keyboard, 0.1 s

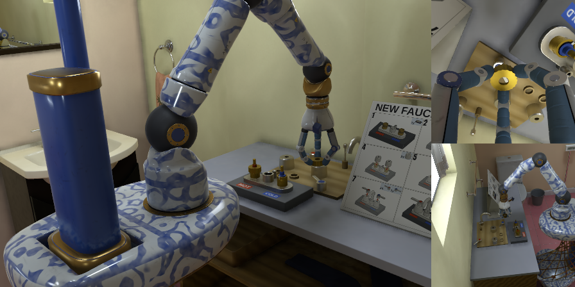R 255 429 1161, 1 100 0, -73 1 68, 31, tips 0 -22 146, 21 12 145, -21 13 146. Base. Camera 539, -2 30 95, 100 7 0

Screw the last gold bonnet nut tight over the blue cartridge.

> a8 r3 s2 q9 x15
